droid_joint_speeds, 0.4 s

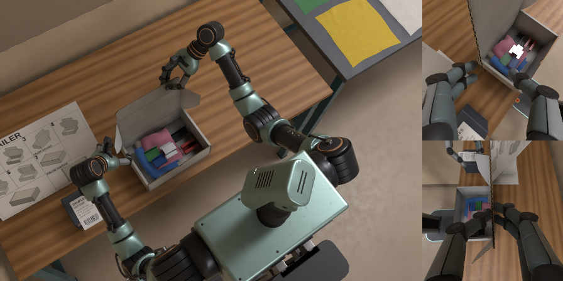R joints 43 -1 76 44 -109 18, 613 -75 1134, 3 67 -74, 100 0 4, 0, tips 0 -7 145, 12 7 147, -12 7 146. L joints 12 11 103 42 -91 46, 542 169 1019, 32 -52 -79, -82 -57 5, 50, tips 0 34 146, 12 -33 147, -12 -33 146. Torso joints 851. Base. Camera -25 294 2476, 27 -26 -93, -57 -82 6

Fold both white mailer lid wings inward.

[-0.17, 0.01, 0.27, 0.00, 0.08, -0.10, 1.00, 0.000, 0.005, -0.002, 0.000, -0.005, -0.003, 0.000, -0.005, -0.004, 0.00, 0.00, 0.00, 0.00, 0.00, 0.00, 0.60, 0.000, 0.000, 0.000, 0.000, 0.000, 0.000, 0.000, 0.000, 0.000, 0.000, 0.000, 0.000, 0.000]
